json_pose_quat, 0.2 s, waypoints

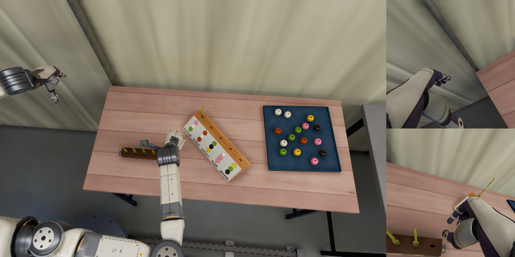R 455 -518 106, 12 27 -95, 93 -37 1, 7, tips 16 31 124, 16 63 125, 6 44 74, -10 40 66, -22 39 59. L 615 -108 306, 0 0 -100, -100 0 0, 96, tips 15 12 123, 21 -106 124, 4 -106 125, -13 -107 122, -28 -104 102. Base. Camera 56 -646 1151, 41 2 -91, 0 -100 -2
{"right": {"position": [0.455, -0.518, 0.106], "rotation": [0.081, -0.818, -0.556, -0.126], "gripper": 0.007, "thumb": [0.016, 0.031, 0.124], "index": [0.016, 0.063, 0.125], "middle": [0.006, 0.044, 0.074], "ring": [-0.010, 0.040, 0.066], "little": [-0.022, 0.039, 0.059]}, "left": {"position": [0.615, -0.108, 0.306], "rotation": [0.000, 0.707, -0.707, 0.000], "gripper": 0.096, "thumb": [0.015, 0.012, 0.123], "index": [0.021, -0.106, 0.124], "middle": [0.004, -0.106, 0.125], "ring": [-0.013, -0.107, 0.122], "little": [-0.028, -0.104, 0.102]}, "base": [0.000, 0.000, 0.000]}

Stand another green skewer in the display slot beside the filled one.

{"right": {"position": [0.432, -0.458, 0.079], "rotation": [0.092, -0.775, -0.614, -0.116], "thumb": [0.016, 0.032, 0.124], "index": [0.015, 0.062, 0.125], "middle": [0.006, 0.044, 0.073], "little": [-0.021, 0.039, 0.059]}, "left": {"position": [0.616, -0.108, 0.306]}}
